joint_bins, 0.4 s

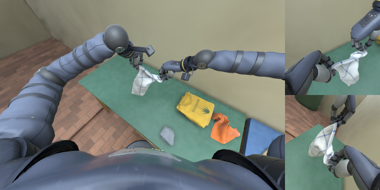R joints 103 52 -114 116 82 -30 12, 502 -103 1108, 7 11 -99, 55 82 13, 0, tips 17 43 123, 22 57 125, 4 57 124, -12 52 122, -28 54 109. L joints 71 30 -60 118 51 -96 55, 502 48 1179, 0 -1 -100, -95 32 0, 0, tips 15 -46 122, 21 -57 125, 4 -55 124, -13 -53 122, -28 -55 109. Torso joints 831. Base. Head 3 58. Camera 119 3 1528, 53 3 -85, 5 -100 0

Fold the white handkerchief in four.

105 123 136 134 55 128 198 0 128 128 128 128 128 128 128 128 128 128 128 128 128 128 128 153 113 122 120 136 107 159 0 128 128 128 128 128 128 128 128 128 128 128 128 128 128 128 129 128 128 128 128 128
